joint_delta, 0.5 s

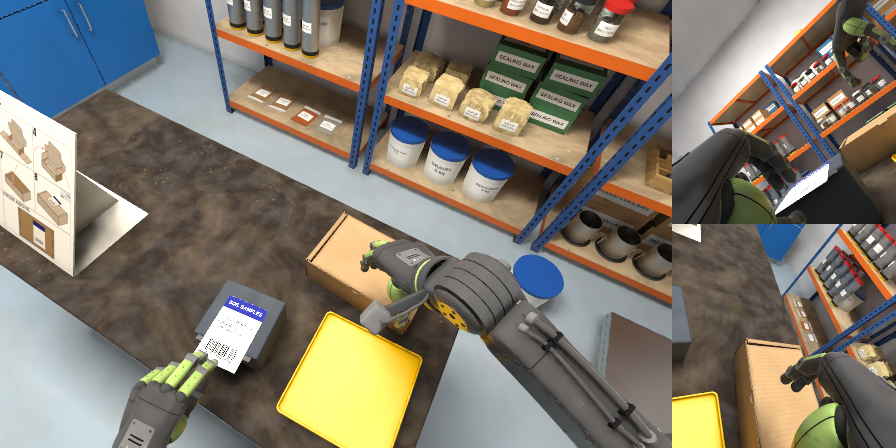R joints 62 60 -56 111 66 -68 24, 502 -240 174, 0 0 -100, 92 39 0, 89, tips 15 -5 124, 24 99 125, 6 99 125, -10 40 66, -21 39 60. L joints 29 40 -90 125 -65 -68 96, 384 30 87, 77 -28 -58, -54 20 -82, 27, tips 16 -26 124, 24 -68 126, 7 -69 125, -10 -40 66, -21 -39 59. Torso joints 421. Base. Camera 242 -134 702, 59 -4 -81, 3 -100 7

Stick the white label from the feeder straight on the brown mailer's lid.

R501500500501501499500501t501500501i500500500m500500500r500500500l500500500 L528474515455532522510491t500498500i499503500m500503500r500500500l500500501 B500500500
